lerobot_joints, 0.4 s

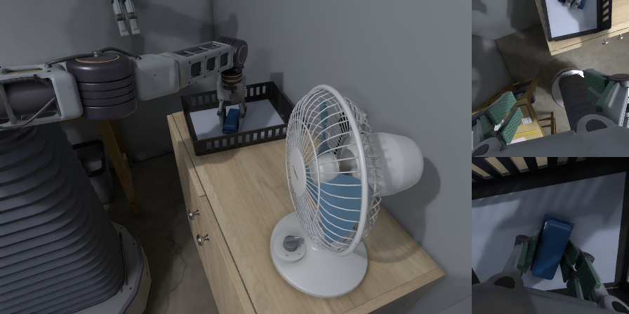R joints 83 -1 -101 37 -85 77 -20, 721 0 28, 0 1 -100, -85 53 0, 49. L joints 100 51 -80 115 -77 103 -114, 476 170 304, 0 0 -100, 0 -100 0, 112. Torso joints 318. Camera 440 -749 612, 26 68 -69, 93 -37 -1
{"right_j1.pos": 83.1, "right_j2.pos": -0.8, "right_j3.pos": -100.8, "right_j4.pos": 37.1, "right_j5.pos": -85.4, "right_j6.pos": 77.4, "right_j7.pos": -20.2, "right_grip.pos": 44, "left_j1.pos": 99.8, "left_j2.pos": 50.8, "left_j3.pos": -80.1, "left_j4.pos": 114.6, "left_j5.pos": -77.0, "left_j6.pos": 103.1, "left_j7.pos": -114.1, "left_grip.pos": 100, "t1.pos": 318.3}

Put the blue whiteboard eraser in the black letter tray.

{"right_j1.pos": 83.0, "right_j2.pos": -0.9, "right_j3.pos": -100.8, "right_j4.pos": 36.8, "right_j5.pos": -85.4, "right_j6.pos": 77.5, "right_j7.pos": -20.4, "right_grip.pos": 70, "left_j1.pos": 99.8, "left_j2.pos": 50.8, "left_j3.pos": -80.1, "left_j4.pos": 114.5, "left_j5.pos": -77.0, "left_j6.pos": 103.1, "left_j7.pos": -114.2, "left_grip.pos": 100, "t1.pos": 318.2}
